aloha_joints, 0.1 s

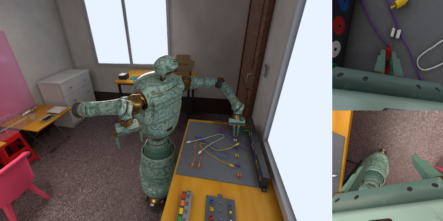R joints 71 109 -38 132 -110 123 -172, 297 -427 259, 0 1 -100, -36 -93 -1, 110. L joints 89 64 -96 97 109 -59 -11, 540 310 20, 21 -33 -92, -83 -56 1, 12. Torso joints 234. Base. Camera 993 -800 860, -64 60 -48, 70 71 -5
[1.548, 1.121, -1.684, 1.692, 1.896, -1.037, -0.193, 0.10, 1.242, 1.904, -0.668, 2.302, -1.920, 2.143, -3.008, 1.00, 0.234, 0.000, 0.000, 0.000]

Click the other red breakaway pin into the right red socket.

[1.603, 1.057, -1.725, 1.693, 1.741, -1.072, 0.247, 0.00, 1.241, 1.904, -0.669, 2.302, -1.920, 2.143, -3.008, 1.00, 0.234, 0.000, 0.000, 0.000]
